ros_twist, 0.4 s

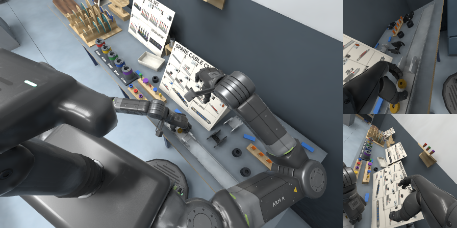R 408 -77 331, 14 11 -98, 76 63 17, 76, tips 15 1 124, 24 92 126, 7 92 125, -10 41 66, -22 39 60. L 330 -28 32, 0 0 -100, -44 90 0, 41, tips 16 -18 124, 23 -75 125, 6 -74 125, -10 -40 62, -22 -40 55. Base. Camera 48 -164 817, 39 25 -88, 49 -87 -3

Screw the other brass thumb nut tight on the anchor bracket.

right_twist: {linear: {x: 0.000, y: 0.000, z: 0.000}, angular: {x: 0.00, y: 0.00, z: 0.00}}
right_gripper: {position: 0.077}
right_thumb: {thumb_x: 0.000, thumb_y: 0.000, thumb_z: 0.000}
right_index: {index_x: 0.000, index_y: 0.000, index_z: 0.000}
right_middle: {middle_x: 0.000, middle_y: 0.000, middle_z: 0.000}
right_ring: {ring_x: 0.000, ring_y: 0.000, ring_z: 0.000}
right_little: {little_x: 0.000, little_y: 0.000, little_z: 0.000}
left_twist: {linear: {x: 0.000, y: 0.001, z: 0.000}, angular: {x: 0.00, y: 0.00, z: 0.28}}
left_gripper: {position: 0.040}
left_thumb: {thumb_x: 0.000, thumb_y: 0.000, thumb_z: 0.000}
left_index: {index_x: 0.000, index_y: 0.000, index_z: 0.000}
left_middle: {middle_x: 0.000, middle_y: 0.000, middle_z: 0.000}
left_ring: {ring_x: 0.000, ring_y: 0.000, ring_z: 0.005}
left_little: {little_x: 0.001, little_y: 0.000, little_z: 0.006}
cmd_vel: {linear: {x: 0.000, y: 0.000}, angular: {z: 0.000}}
